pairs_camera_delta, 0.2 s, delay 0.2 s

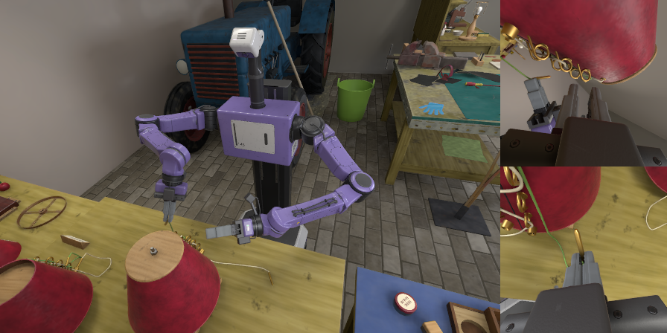R -275 171 833, -17 96 22, -98 -15 -13, 5. L -118 198 734, -98 12 -19, 16 -21 -96, 17. Base. Camera 787, -8 -79 -61

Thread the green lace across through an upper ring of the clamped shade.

R: position x=+24 y=-14 z=-42 rotation rx=+3.5 ry=-31.3 rz=+13.6 grip=-5 | L: position x=+0 y=+0 z=+0 | base forward=+0 left=+0 turn_left=+0.0
